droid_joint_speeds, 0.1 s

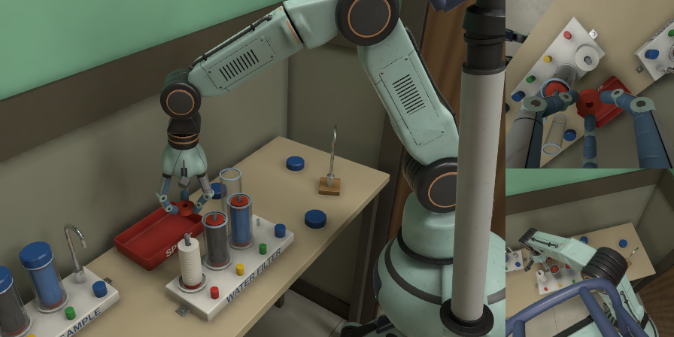R joints -19 15 97 -4 55 25, 463 163 1023, 7 3 -100, 100 -7 7, 35, tips 0 -26 146, 22 13 145, -21 13 145. Torso joints 243. Base. Camera 66 868 1619, 27 -80 -54, -95 -31 -2

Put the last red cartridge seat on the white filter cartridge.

[-0.34, 0.01, 0.00, -0.05, 0.00, -0.05, 0.86, 0.000, 0.000, 0.000, 0.000, 0.000, 0.000, 0.000, 0.000, 0.000, 0.000, 0.000, 0.000, 0.00]
